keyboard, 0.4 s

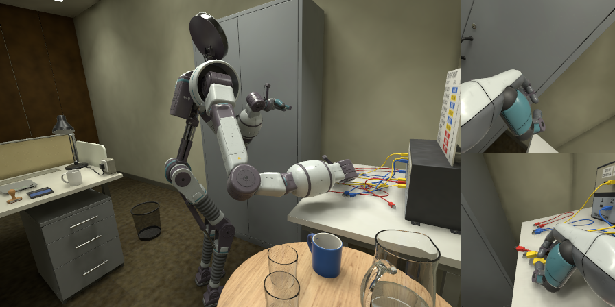R 496 466 1120, -24 72 66, 87 -13 47, 0, tips 24 43 134, 27 72 135, 9 54 88. L 350 92 1361, 94 33 -2, -2 0 -100, 7, tips 24 -39 133, 27 -78 135, 9 -54 93. Base. Camera 1251, -2 24 97, 100 7 0

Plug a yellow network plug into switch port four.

R> d1 z9 thumb -1 -14 5 index -3 14 5 middle 0 2 4 L> x1
